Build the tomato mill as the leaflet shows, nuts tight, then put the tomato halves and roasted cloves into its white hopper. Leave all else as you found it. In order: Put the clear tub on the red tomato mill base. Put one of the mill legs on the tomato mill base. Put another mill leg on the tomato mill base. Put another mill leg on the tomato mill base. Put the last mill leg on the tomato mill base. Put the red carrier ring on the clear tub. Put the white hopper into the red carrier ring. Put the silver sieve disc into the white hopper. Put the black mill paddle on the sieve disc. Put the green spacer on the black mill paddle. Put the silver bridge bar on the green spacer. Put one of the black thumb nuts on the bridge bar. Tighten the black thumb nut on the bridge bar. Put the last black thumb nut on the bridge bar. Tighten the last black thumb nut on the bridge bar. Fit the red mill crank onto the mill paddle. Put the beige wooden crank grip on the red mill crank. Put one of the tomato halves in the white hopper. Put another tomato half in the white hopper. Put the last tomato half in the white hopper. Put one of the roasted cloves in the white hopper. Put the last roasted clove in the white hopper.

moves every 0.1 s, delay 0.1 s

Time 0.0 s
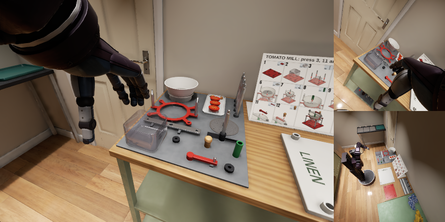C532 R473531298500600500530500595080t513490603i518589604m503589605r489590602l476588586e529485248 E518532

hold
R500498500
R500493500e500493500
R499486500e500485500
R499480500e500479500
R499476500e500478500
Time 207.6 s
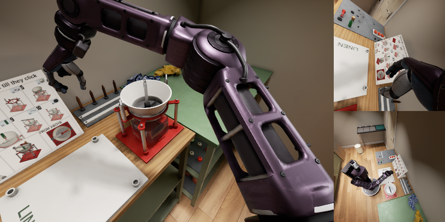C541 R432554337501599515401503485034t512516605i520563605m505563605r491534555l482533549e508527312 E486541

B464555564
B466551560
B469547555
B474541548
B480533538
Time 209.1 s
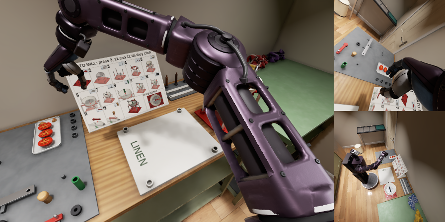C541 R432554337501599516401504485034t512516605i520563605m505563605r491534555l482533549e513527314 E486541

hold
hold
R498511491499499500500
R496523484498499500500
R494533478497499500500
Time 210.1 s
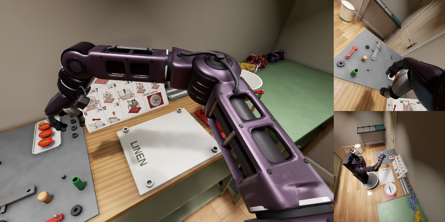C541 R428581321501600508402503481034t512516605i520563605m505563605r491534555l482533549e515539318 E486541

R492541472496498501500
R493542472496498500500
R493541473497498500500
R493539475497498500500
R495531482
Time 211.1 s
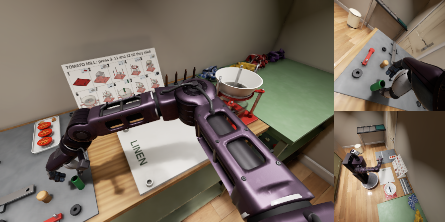C541 R423608304500600501403500476034t512516605i520563605m505563605r491534555l482533549e510552319 E486541

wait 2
R500509500
R500518500
R499520499
R499517499
R500511499
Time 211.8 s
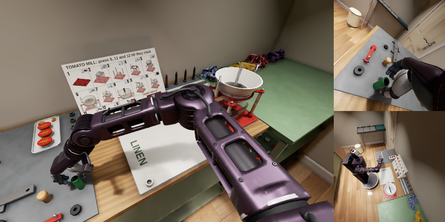C541 R423615304500600500403500476034t512516605i520563605m505563605r491534555l482533549e509557318 E486541

hold
R500501499
Rt500506500i500495500m500495500
hold
Ri500495500m500495500
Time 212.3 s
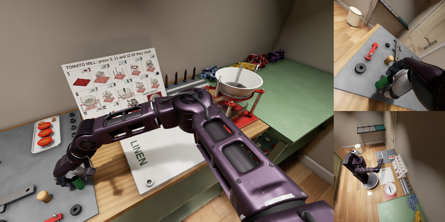C541 R423617304500600501403500476033t512516605i520562605m505562605r491534555l482533549e510558318 E486541

Rt500505500i500495500m500495500
Rt500504500i500495500m500495500
Rt500504500i500495500m500495500
Rt500504500i500495500m500494500
Rt501500500i500498500m500495500
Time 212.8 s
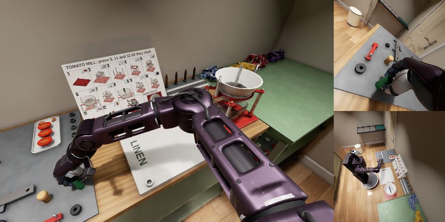C541 R423617304500600501403500476017t512524605i520554606m505554606r491534555l482533549e509558318 E486541

Rt500501500m500499500
Rt501509497i500496498m500497498
R500498499t501516495i499493498m500495497r500500497l501500498
R500490499t502520493i499491497m499492496
R500482499
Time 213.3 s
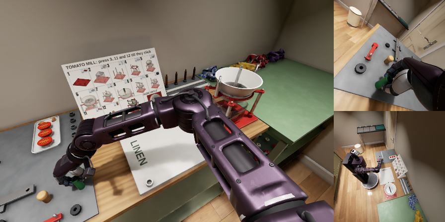C541 R423617304500600500403500476014t513526604i520552605m506552605r491534554l482533549e510557318 E486541

R500478499i498490497r500500498l501500498
R499479499r500500498
R499486499t501517495r500500498l500500498
Re501494500
Rr500500498l500500498
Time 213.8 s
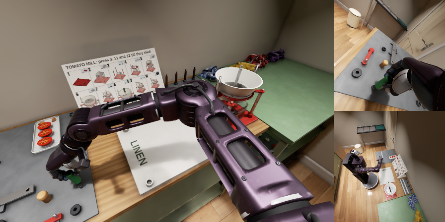C541 R423608304500600501403500476013t513526604i520552606m504552605r492534551l483533546e510553319 E486541

hold
hold
R500500499r500501498l500501499
hold
R500500500
hold
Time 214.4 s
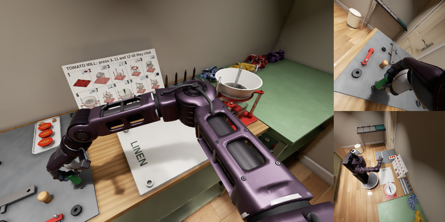C541 R423609304500600501403500476013t512526604i520552606m504552605r492535548l482534544e510553319 E486541

R500500499
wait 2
R511494506500504500500
R523488513499509500500
R534483520500512500500
R540480523500513500500e541480504
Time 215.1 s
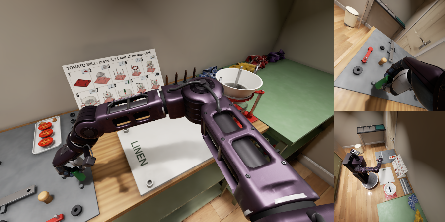C541 R428607307500600500402500482013t512526604i520552606m504552605r492535548l482534544e516551320 E486541

R541479524500514500500
R541479524499515499500
R541479524499515499500
R541479524500514499500
R541480524500514499500e540486491
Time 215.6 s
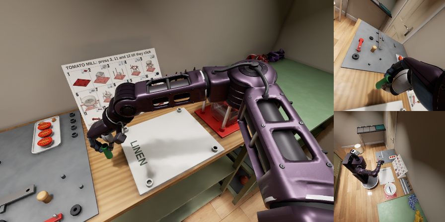C541 R452594322500600499401500511013t512526604i520552606m504552605r492535548l482534544e543541320 E486541

R540479524500514500500
R540479524500515499500
R540479524500515499500
R541479525500514499500
R541479525500514499500e529493485
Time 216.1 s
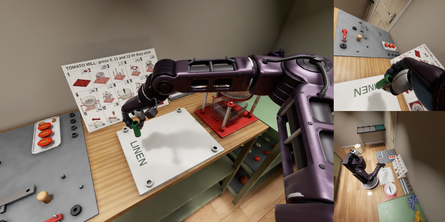C541 R474583335500600499407500538013t512526604i520552606m504552605r492535548l482534544e563537313 E486541

R540479524500515499500e527492484
R540479524500515500500e524495485
R540479524500514500500e521497486
R540479524499514499500t500517494i498490496m501492497r500501499l500501499e518497487
R541479525500515499500e515497488
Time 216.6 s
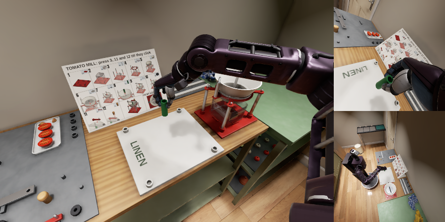C541 R494574348499600499419500559013t512526604i520552606m504552605r492535548l482534544e573535306 E486541

R541479525500515499500e514497488
R541479524500515499500e510498491
R540479524500515499500e508496492
R540479524500514499500t503517494e505495494
R540479525500514499500e503495495
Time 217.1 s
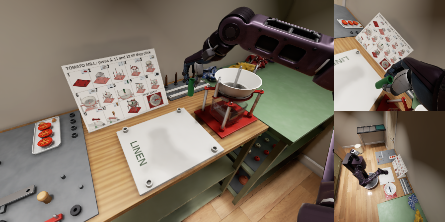C541 R518562363500600497440502580013t510526604i519551605m506552606r492536547l482535543e580533300 E486541

R541480525500515499500e500495497
R541481525500515499500e497494500
R542482525501515499500e496494501
R541484525501515499500e493490502
R542487526500516499500t504518494i499491497e488488504
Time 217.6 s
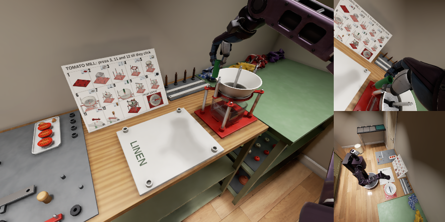C541 R541552377499600497464502593013t511526604i519551605m506552605r492536547l482535543e578529300 E486541

R542489526500516499500
R541491526501515499500
R538493524501514499500
R528500518501511499500
R516506510500507498500
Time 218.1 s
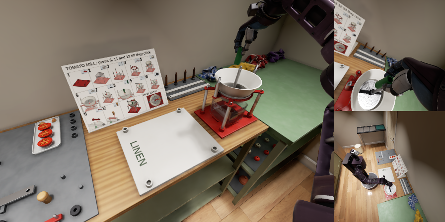C541 R562547389498600497488503599013t512526604i520551605m506552605r492536547l482535543e570526305 E486541

R507506504
R501502501
hold
hold
hold
hold
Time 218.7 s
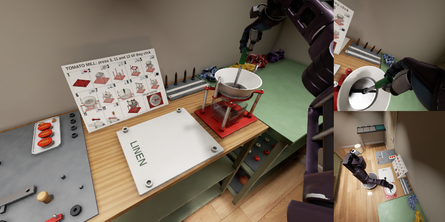C541 R566550392499600497494503600013t512526604i520551605m506552605r492536547l482535543e566527308 E486541

hold
R499498498
hold
R498499498
hold
Rt504518494
R499499498501500500500
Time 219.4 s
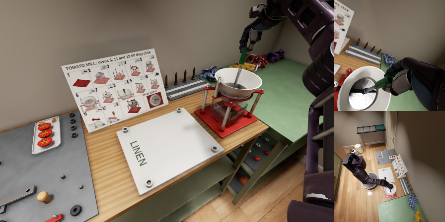C541 R566549392499600497494503600013t512526604i520551605m506552605r492536547l482535543e566527308 E486541

R500499498502501500500
R501501497503502499500
R500504497503502498500
R499506498
R499509498501500500500
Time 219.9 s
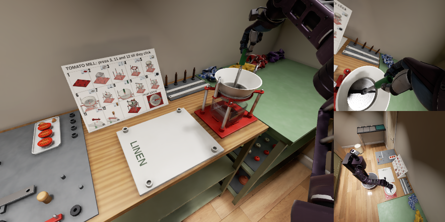C541 R566550392501600500496500600013t514526605i520551605m506551605r492536547l482535543e571528305 E486541

R499512498
R500515498
R499518499
R499526499e510509496
R499533498
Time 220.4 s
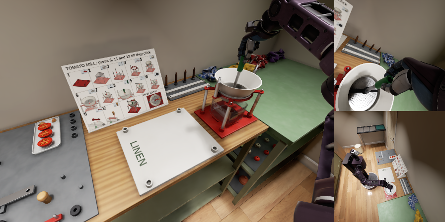C541 R567558392501600501496499600013t514526605i520551605m506551605r492536547l482535543e575532304 E486541

R499534498
R499532499
R499525499t501518493
R499518498
R499509498
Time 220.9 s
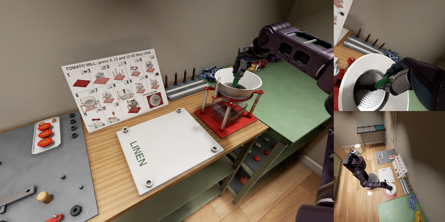C541 R566576392501600501496499600013t514526604i520552605m506551605r492536547l482535543e580539302 E486541

hold
hold
R499500499t501514496i498493498m499494497
Rt500505499i499498499m500498499
Rt500499500i500501500m500501500
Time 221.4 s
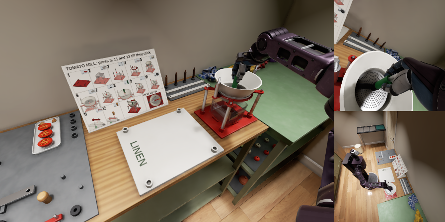C541 R566578392501600501496499600014t513525604i520552605m505551605r492536547l482535543e580540303 E486541

Rt500497500i501503500m501503500
Rt500495500i500505500m500505500
Rt500491500i500510500m500511500r500500503l500499503
Rt500494500i500508500m499509500r500499503
Rt499497500i500504500m500505500r500498506l501498505
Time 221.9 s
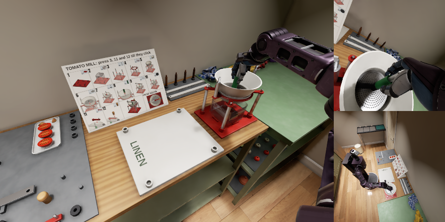C541 R566578392501600501496499600031t513517604i520561605m506561605r492535549l482534545e580540302 E486541

Rm500501500r500500503l500500503
Rr500500503
R499497499r500500502l500500501
R499486499l500500501
R499473499r500500502
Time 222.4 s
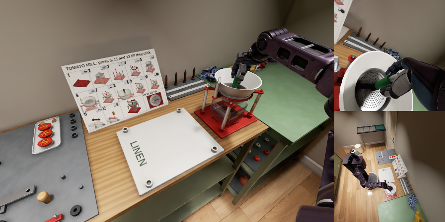C541 R566576392501600501496499600032t512517604i520561605m506562605r492534554l482534548e580539303 E486541

R498460498r500500501l500500501
R499455498r500500501l501499502e488481501
R499458498e486480503
R499468498
R499483499
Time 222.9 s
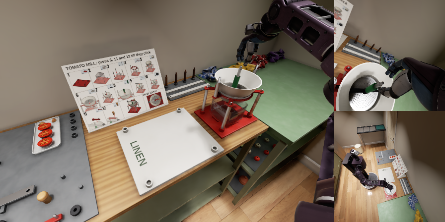C541 R566556392501600501496499600032t512517604i520561605m506562605r492534555l482533550e574530304 E486541

hold
hold
hold
hold
B499504506
R499499498 B496511516
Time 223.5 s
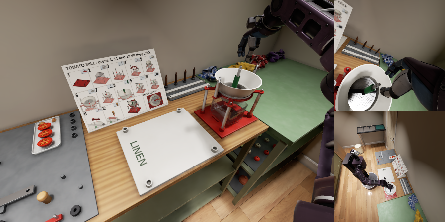C541 R566554392501600501496499600032t512517604i520561605m506562605r492534555l482533550e573529304 E486541

B493520528
B490528539
B487535549
B484541558
B482546566
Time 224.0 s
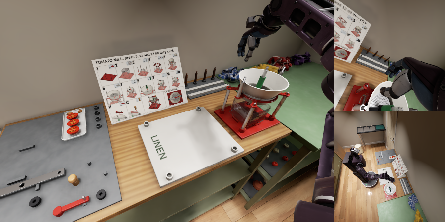C541 R566554392501600501496499600032t512517604i520561605m506562605r492534555l482533550e569529304 E486541

B481550572
B479554577
B478555578
B478556580
B478554578
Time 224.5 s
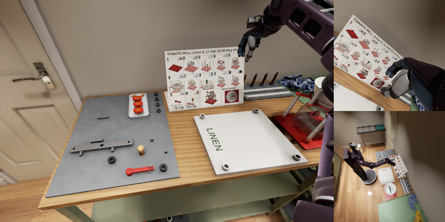C541 R566554391501600501496499600032t512517604i520561605m506562605r492534555l482533550e568529304 E486541

B479553576
B480550571
B483545565
B485539557
B488533547
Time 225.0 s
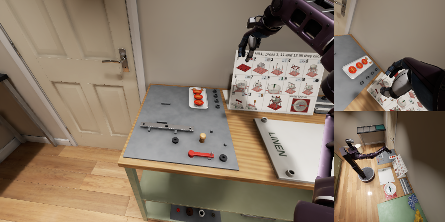C541 R567554392501600501496499600032t512517604i520561605m506562605r492534555l482533550e571529305 E486541

B490526537
B494518525
B497510513
hold
hold
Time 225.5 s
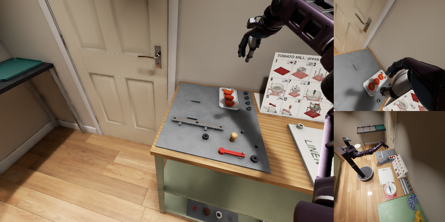C541 R567554392501600501496499600032t512517604i520561605m506562605r492534555l482533550e574529305 E486541

hold
hold
hold
hold
hold
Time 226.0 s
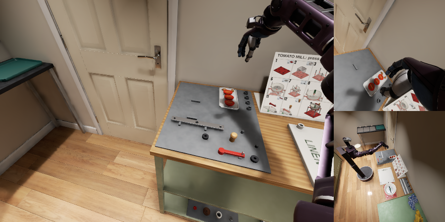C541 R566554392501600501496499600032t512517604i520561605m506562605r492534555l482533550e574529304 E486541

hold
R492510496500501500500
R484522493500503500500
R479533490500505500500
R476538489500505500500
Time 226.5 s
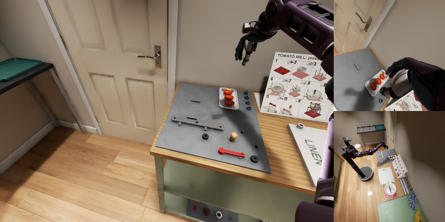C541 R562561390501600501499499600032t512517604i520561605m506562605r492534555l482533550e578532302 E486541

R474541489500505501500
R473542489500505501500e505509499
R473542488500506501500
R473541488500506500500
R473542488500506500500
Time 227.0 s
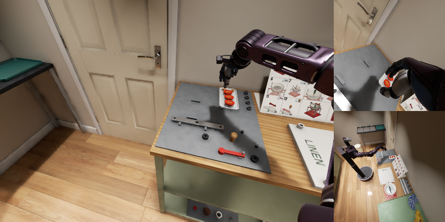C541 R550581385501600501508499600032t512517604i520561605m506562605r492534555l482533550e580536302 E486541

R474541489500505501500
R474541489499505501500
R473542489499505500500e486511513
R474541489500505500500e484509513
R476538490500505501500
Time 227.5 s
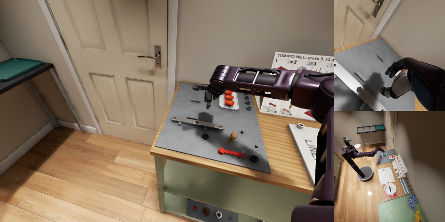C541 R537604380501600500518500598032t512517604i520561605m506562605r492534555l482533550e575543307 E486541

R483531493500504501500
R490523495
R495512497
hold
hold
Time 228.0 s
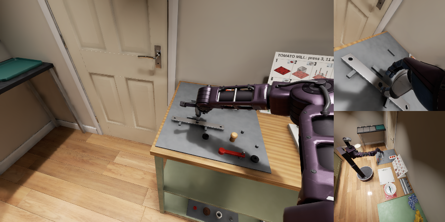C541 R529618377500600500524500597032t512517604i520561605m506562605r492534555l482533550e570548311 E486541

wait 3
R500499499
hold
R500499499
hold
hold
R499507498500502500500
R499514497500503500500
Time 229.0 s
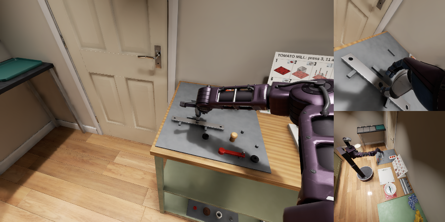C541 R529619377499600500525500597032t512517604i520561605m506562605r492534555l482533550e570549311 E486541

R499515498
R500512499501501499500
R500508499
R499503499500500500500
hold
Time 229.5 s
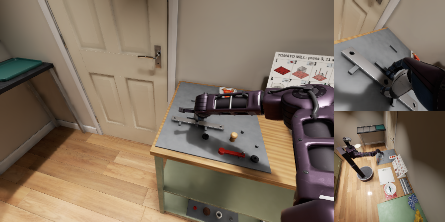C541 R529625377500600500527500596032t512517604i520561605m506562605r492534555l482533550e569552312 E486541

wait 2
Rt500505500i500495500m500495500
hold
Rt500505500i500495500m500495500
Rt500499500i500495500m500495500
Rt500499500i499500500m500495500
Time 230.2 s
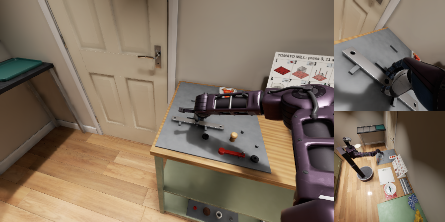C541 R529625377500600500527500596024t512521605i520557605m506558605r492534555l482533550e569552312 E486541

Rt500505499i499498499m499498499
Rt501514497i499497499m499498498r500500498l500500498
Rt502520495i499492498m499495497
Rt502517495r500500497
Ri499490497m500492497l501500498
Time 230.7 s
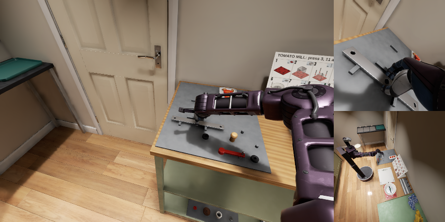C541 R529625377500600500527500596021t513523604i520557605m505557605r492534554l482533549e569552312 E486541

R500494498r500500498
R500485498r500500498l501500498
R506474499500499500500r500500498l500500498e509487494
R518467499500496500500e519484487
R528464498500493500500i499491498r500500498l500500498e526484481
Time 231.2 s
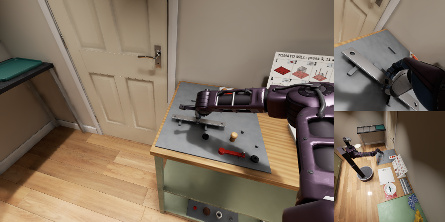C541 R531618376500600500525500597021t513522604i520556605m505556605r492534551l483533546e573547309 E486541

R534463498500492500500e529488477
R536462498500492500500e528489475
R536461498500492500500r499501498l500501499
R535462498500492500500
R536462499500491499500
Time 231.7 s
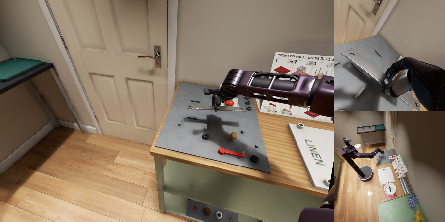C541 R550598376499600500511500599021t513522604i520556605m505556605r492534548l482533544e587542297 E486541

R536463499500491499500
R536462499500492500500
R536462498500492500500t501516496m500493498r500501499l500501499
R536462498500491499500
R536462498500491499500
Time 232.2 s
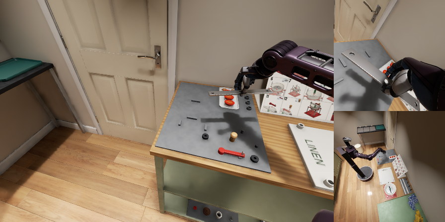C541 R569579376499600500495500600021t512522604i520556605m506556605r491535547l482534543e593541289 E486541

R536462499500492499500
R535463499500492499500e495487502
R533464498500492499500
R530467498500493499500
R523475499500494500500
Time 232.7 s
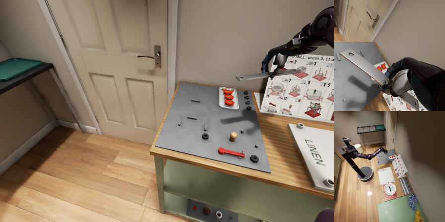C541 R587561375500600500481500598021t512522604i520556605m506556605r491536547l482535543e592536289 E486541

R514484499500496499500
R505493499
hold
R499499499
Rt503516495i498491497r500501500
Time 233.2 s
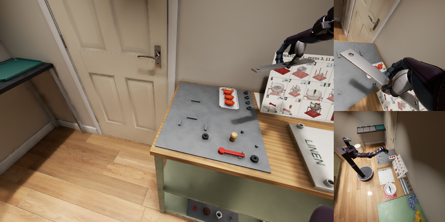C541 R594554375500600500475500597021t512522604i520556605m506556605r491536547l482535543e588533293 E486541

hold
hold
hold
R498499498
hold
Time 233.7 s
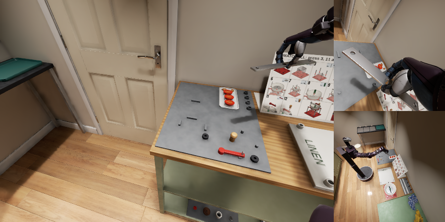C541 R594554375500600500475500597021t513522604i519556605m506556605r492536547l482535543e588533293 E486541

hold
hold
R498499499 B500498499
B500493494
B500486488
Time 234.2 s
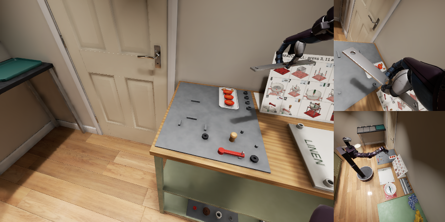C541 R594554375501600500475500597021t513522604i519556605m506556605r492536547l482535543e589533293 E486541

B500478482
R502501499500500501500 B500470476
B500463470
B499458466
R499498498 B499453462
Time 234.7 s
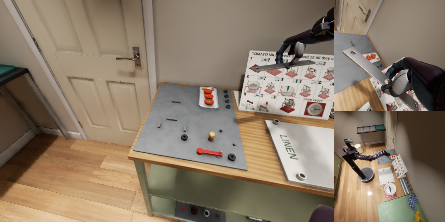C541 R594554375500600500475500597021t513522604i519556605m506556605r492536547l482535543e585533293 E486541

B499449458
B498445455
B498443453
B498442452
B498441452
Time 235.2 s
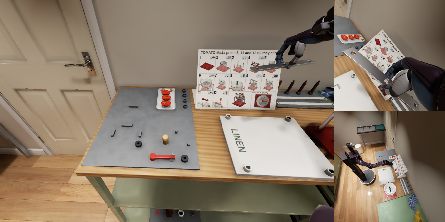C541 R594554375500600500475500597021t513522604i519556605m506556605r492536547l482535543e588533292 E486541

Rt501516495 B498442453
B499445455
B499448457
B499452461
B499457465
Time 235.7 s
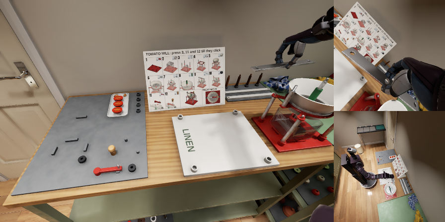C541 R593554375500600500475500597021t512522604i519556605m506556605r492536547l482535543e587533292 E486541

B499463470
B500470475
B500477481
B500484487
B500492493
